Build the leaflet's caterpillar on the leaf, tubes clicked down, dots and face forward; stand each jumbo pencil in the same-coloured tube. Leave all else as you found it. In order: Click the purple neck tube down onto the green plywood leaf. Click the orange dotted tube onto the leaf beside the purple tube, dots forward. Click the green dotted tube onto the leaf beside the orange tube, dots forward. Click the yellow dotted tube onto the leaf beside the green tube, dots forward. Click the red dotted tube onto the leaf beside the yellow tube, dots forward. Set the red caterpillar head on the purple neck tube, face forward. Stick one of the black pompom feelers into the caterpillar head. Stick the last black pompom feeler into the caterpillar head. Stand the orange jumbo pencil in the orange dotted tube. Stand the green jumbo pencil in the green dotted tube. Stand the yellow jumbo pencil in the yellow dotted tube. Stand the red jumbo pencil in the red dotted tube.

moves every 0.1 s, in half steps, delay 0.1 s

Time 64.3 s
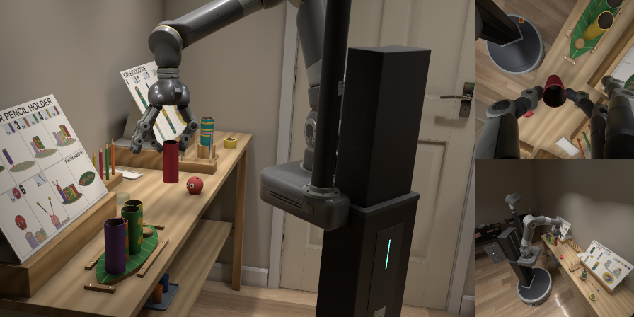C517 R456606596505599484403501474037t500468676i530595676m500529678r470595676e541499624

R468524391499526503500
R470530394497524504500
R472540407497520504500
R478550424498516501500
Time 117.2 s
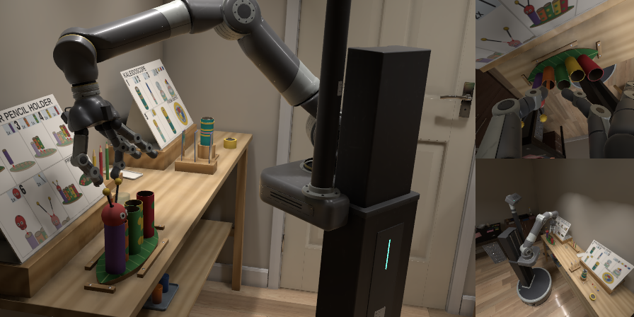C517 R427605545521597490561495579025t500475676i530625657m500523678r470625657e500518594

R475486611504510504500
R475486611504512504500e511490541
R475488608504512504500
R476488610504512504500
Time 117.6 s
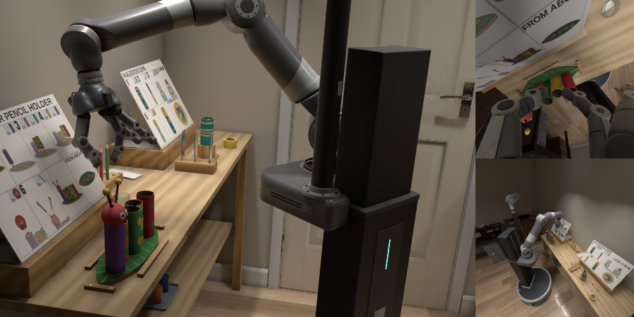C517 R421603570517598491568495573026t500474676i530625657m500523678r470625657e503515603

R475488608507514505500
R474488609507514505500
R475488611507514505500
R475490611507514505500
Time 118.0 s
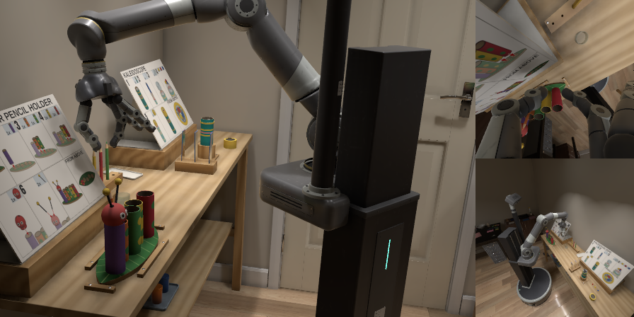C517 R415600594512599494576495565026t500474676i530625657m500523678r470625657e504515609

R475492608507512505500
R475494608505512506500
R475498611505514506500e490518538
R475500611507512505500e486522538
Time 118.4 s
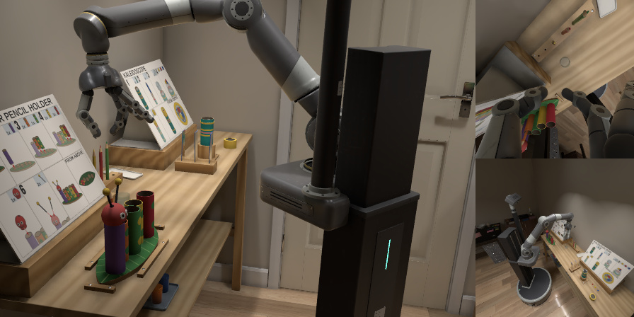C517 R410599619507600497582496557026t500474676i530625657m500523678r470625657e502518616

R475504611506510504500
R475512606506510504500
R478524600506510504500
R482534585504508504500
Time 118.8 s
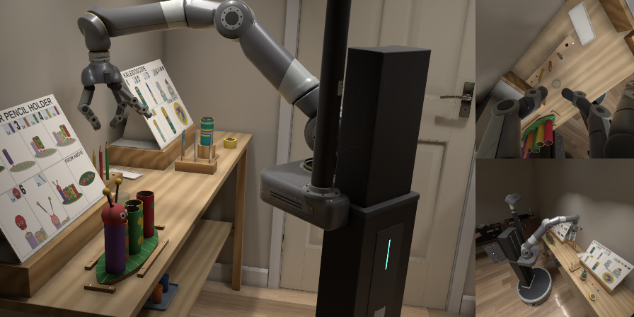C517 R404601642505600500586495550026t500474676i530625657m500523678r470625657e497525624

R488544557504506503500
R495546531
R499528512
R501508502
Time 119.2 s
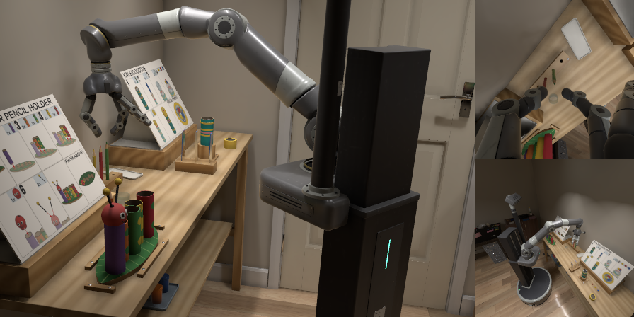C517 R402610651504600501588495548026t500474676i530625657m500523678r470625657e495529627

R500498500501500502500
hold
R502504499
R502516499
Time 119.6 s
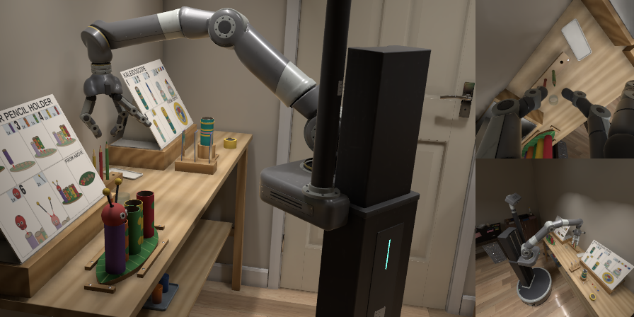C517 R402610651504600502588496548026t500474676i530625657m500523678r470625657e495529627

R500528500
R500538500
R503540501
R503534501
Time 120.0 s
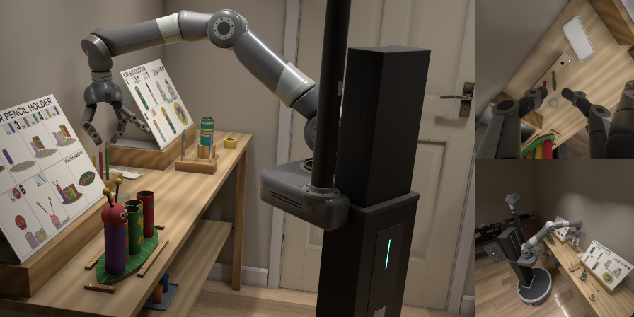C517 R402618651504600502588496548026t500474676i530625657m500523678r470625657e494530628

R500526500t500505500m500496500
R502520499t500506500m500495500
R502516499m500495500
R501510502t500506500m500495500
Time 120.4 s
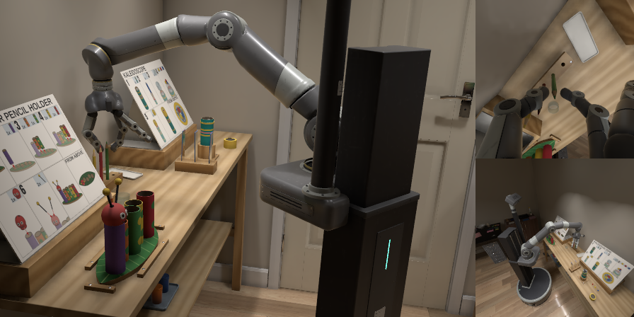C517 R403623651504600502588496548017t500479676i530625657m500519678r470625657e494531628

R500508500t500506500m500495500
R500504500t500506500m500495500
Rt500506500m500495500
Rt500503500m500498500
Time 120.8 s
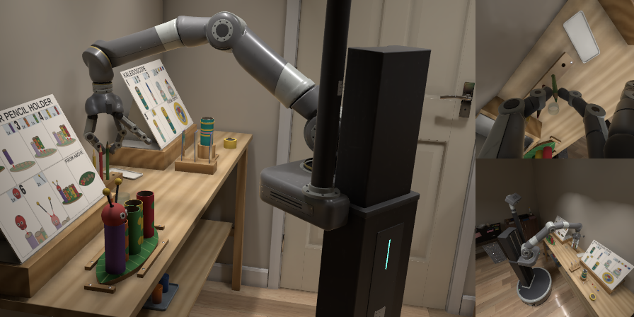C517 R403624651504600502588496548007t500484676i530625657m500515679r470625657e494531629

Rt500503499m500495498r500498501
Rt500505497i500496503m500490495r500495504
Rt500507496i500492507m500487494r500493506
Ri500492507r500492506
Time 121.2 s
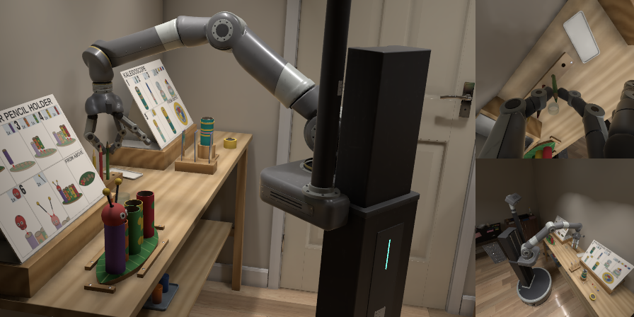C517 R403624651504600502588496548005t500485676i530621660m500514678r470621660e494531629

R500492500t500508497i500492506r500492506
R500482500i500492506r500492506
R502470499i500493505r500492505
R502458499i500492505r500492505
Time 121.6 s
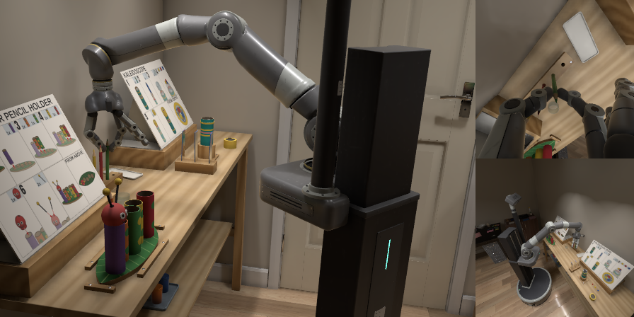C517 R403620651504600502588496548005t500486676i530612667m500513678r470611667e494530628

R506440490500490500500i500493505r500492505e517480498
R514426478498478501500i500494504r500492505
R525424456496470502500i500495503r500492505
R536430433496462502500i500500499r500492504
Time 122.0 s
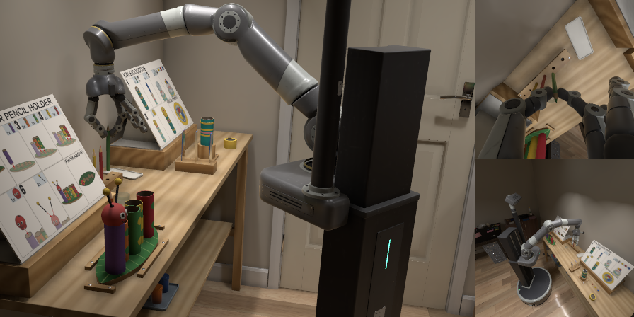C517 R406605646502600501580498560005t500486676i530604673m500513678r470602673e500523626

R542440419496456500500i500501499r500494503
R544452413496454500500i500499500
R542462410496450500500i500495503r500497501
R542466408495448498500
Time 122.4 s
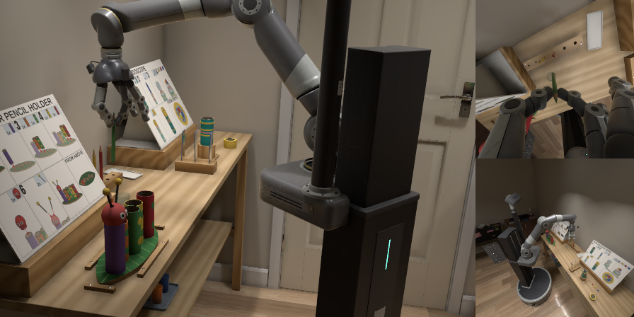C517 R415594627501600499554500584005t500486676i530603673m500513678r470596676e512511620

R538470405494448496500
R536474406494448496500
R533478405494448496500
R530478403494446496500
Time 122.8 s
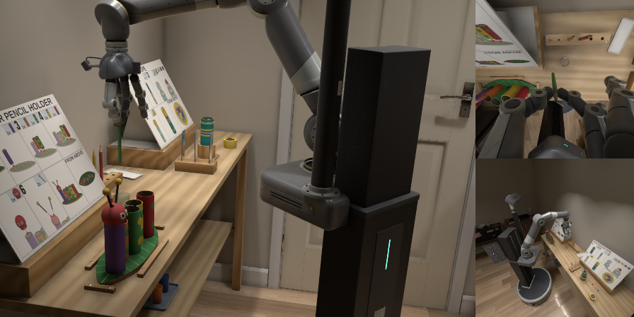C517 R424588606503600496516503599005t500486676i530599675m500513678r470594676e519505614

R527480402494446496500
R525484403494446496500e503498487
R524486399496446496500e494502487
R519488399496448496500
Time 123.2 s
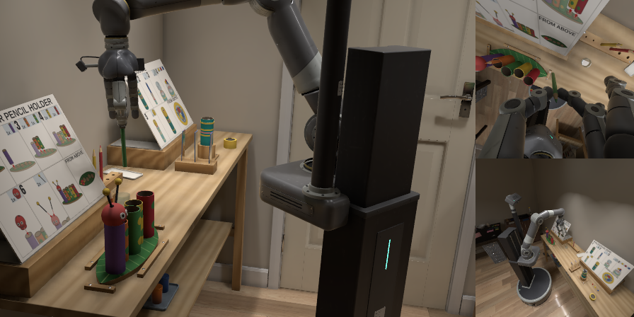C517 R430584584508600495474507596005t500486676i530599675m500513678r470594676e520504610

R517490395496450496500
R517492394497452495500
R514498393497454495500
R509508393497458495500
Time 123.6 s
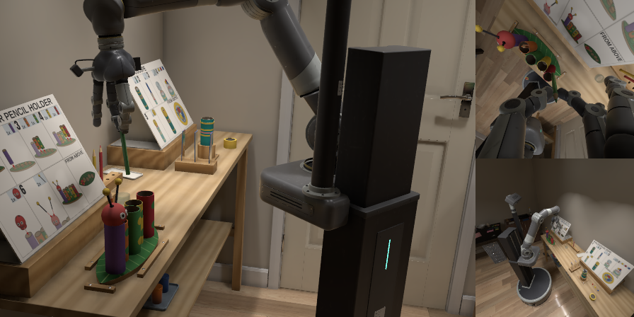C517 R433583560513599497440510580005t500486676i530599675m500513678r470594676e514507604

R508520403498464496500
R507532419496470497500
R507542447497480499500
R508542471499488498500
